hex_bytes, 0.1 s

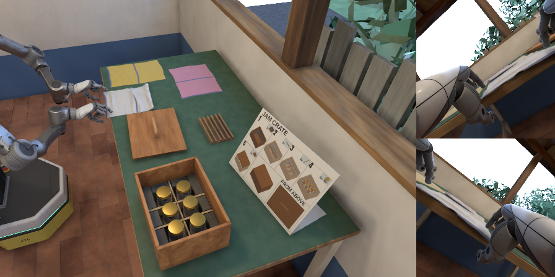R -531 1051 1290, 64 74 23, 69 -68 25, 38, tips 13 16 134, 16 93 135, 7 47 80, -11 43 71. L -600 1049 1484, 64 73 23, -69 68 -25, 42, tips 13 -15 134, 16 -99 136, 7 -47 80, -11 -43 71. Base. Camera 1046, 2 68 73, 100 -2 0

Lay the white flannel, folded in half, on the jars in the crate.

801813805800800800A388008008008008008008008008008008008007FD7ED7FA8008008009918057F1801800800800800800800800800800800800800
